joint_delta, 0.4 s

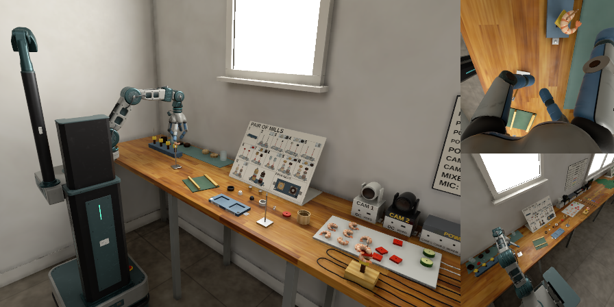R joints 103 -6 28 73 0 80 36, -28 -596 1034, 0 2 -100, -68 -74 -2, 20, tips 0 -20 158, 123 0 139, 0 19 157, -123 0 139. Torso joints 588. Base. Camera -1598 402 1558, 69 -65 -33, -68 -74 2

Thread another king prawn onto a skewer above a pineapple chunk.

R555540456514529537439501t500500500i501500500m500499500r500500500 B500500500
